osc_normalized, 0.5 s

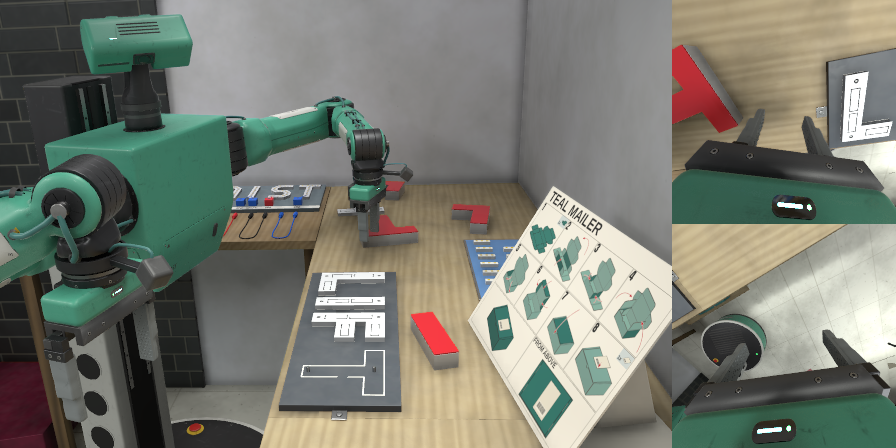R 405 -563 223, 0 0 -100, 0 -100 0, 110. L 414 305 79, 0 0 -100, -7 -100 0, 56. Base. Camera 862 -1034 606, -35 87 -34, 93 35 -4

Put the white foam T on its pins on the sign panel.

[0.000, 0.002, 0.001, 0.000, 0.000, 0.000, -1.00, -0.118, 0.726, 0.000, -0.001, 0.005, -0.488, -0.01, 0.000, 0.000, 0.000]
